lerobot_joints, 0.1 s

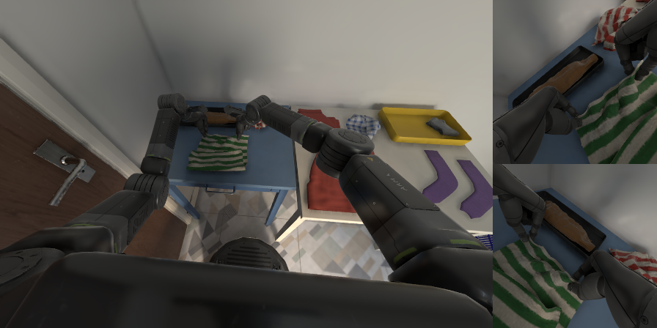R joints 72 -1 -84 44 70 -50 35, 596 92 805, -25 21 -95, 94 31 -18, 0, tips 15 40 125, 17 51 126, 7 45 63, -10 43 56, -22 41 51. L joints 42 14 -6 67 27 -81 -5, 601 248 805, -20 -12 -97, -97 17 17, 0, tips 15 -40 125, 16 -53 126, 6 -45 63, -10 -43 56, -22 -42 51. Torso joints 296. Base. Head 5 55. Camera 83 8 1373, 54 5 -84, 9 -100 0
{"right_j1.pos": 72.0, "right_j2.pos": -1.3, "right_j3.pos": -83.9, "right_j4.pos": 44.2, "right_j5.pos": 69.6, "right_j6.pos": -49.5, "right_j7.pos": 35.1, "right_grip.pos": 0, "right_thumb_x.pos": 14.7, "right_thumb_y.pos": 40.0, "right_thumb_z.pos": 124.7, "right_index_x.pos": 16.9, "right_index_y.pos": 50.9, "right_index_z.pos": 125.5, "right_middle_x.pos": 6.5, "right_middle_y.pos": 45.0, "right_middle_z.pos": 62.7, "right_ring_x.pos": -10.0, "right_ring_y.pos": 43.3, "right_ring_z.pos": 55.9, "right_little_x.pos": -21.9, "right_little_y.pos": 41.5, "right_little_z.pos": 50.8, "left_j1.pos": 42.4, "left_j2.pos": 13.8, "left_j3.pos": -6.3, "left_j4.pos": 67.0, "left_j5.pos": 26.7, "left_j6.pos": -80.6, "left_j7.pos": -5.0, "left_grip.pos": 0, "left_thumb_x.pos": 15.0, "left_thumb_y.pos": -39.9, "left_thumb_z.pos": 125.4, "left_index_x.pos": 16.3, "left_index_y.pos": -53.4, "left_index_z.pos": 126.2, "left_middle_x.pos": 6.4, "left_middle_y.pos": -44.7, "left_middle_z.pos": 62.8, "left_ring_x.pos": -10.1, "left_ring_y.pos": -42.6, "left_ring_z.pos": 55.5, "left_little_x.pos": -21.9, "left_little_y.pos": -41.7, "left_little_z.pos": 50.9, "t1.pos": 296.1, "forward.pos": 0.0, "left.pos": 0.0, "turn_left.pos": 0.0, "pan.pos": 5.0, "tilt.pos": 54.9}

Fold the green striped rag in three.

{"right_j1.pos": 72.4, "right_j2.pos": 0.6, "right_j3.pos": -84.2, "right_j4.pos": 48.2, "right_j5.pos": 67.7, "right_j6.pos": -49.1, "right_j7.pos": 38.0, "right_grip.pos": 0, "right_thumb_x.pos": 19.6, "right_thumb_y.pos": 76.6, "right_thumb_z.pos": 104.4, "right_index_x.pos": 24.3, "right_index_y.pos": 15.2, "right_index_z.pos": 103.9, "right_middle_x.pos": 6.5, "right_middle_y.pos": 44.7, "right_middle_z.pos": 62.8, "right_ring_x.pos": -10.2, "right_ring_y.pos": 43.0, "right_ring_z.pos": 55.6, "right_little_x.pos": -21.4, "right_little_y.pos": 41.0, "right_little_z.pos": 51.4, "left_j1.pos": 41.8, "left_j2.pos": 14.3, "left_j3.pos": -5.3, "left_j4.pos": 69.2, "left_j5.pos": 27.4, "left_j6.pos": -81.2, "left_j7.pos": -4.6, "left_grip.pos": 0, "left_thumb_x.pos": 20.1, "left_thumb_y.pos": -79.0, "left_thumb_z.pos": 103.8, "left_index_x.pos": 24.8, "left_index_y.pos": -14.9, "left_index_z.pos": 103.6, "left_middle_x.pos": 6.4, "left_middle_y.pos": -44.7, "left_middle_z.pos": 62.7, "left_ring_x.pos": -10.6, "left_ring_y.pos": -42.1, "left_ring_z.pos": 55.7, "left_little_x.pos": -21.5, "left_little_y.pos": -41.6, "left_little_z.pos": 50.9, "t1.pos": 296.1, "forward.pos": 0.0, "left.pos": 0.0, "turn_left.pos": 0.0, "pan.pos": 5.0, "tilt.pos": 54.8}
